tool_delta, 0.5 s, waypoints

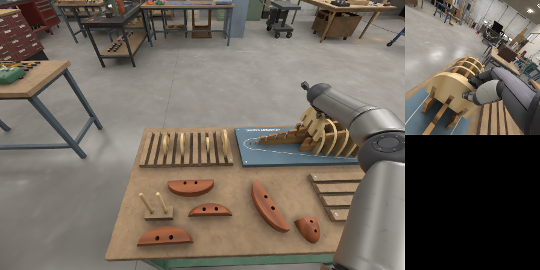R 483 430 518, 13 93 34, 99 -14 1, 7, tips 13 29 105, 21 49 106, 5 49 105, -9 36 47. Base. Camera 648, 0 72 69, 100 0 0

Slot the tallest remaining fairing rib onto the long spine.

R495497513500500500493t503519493i497491496m500493497r500500500 B500500500
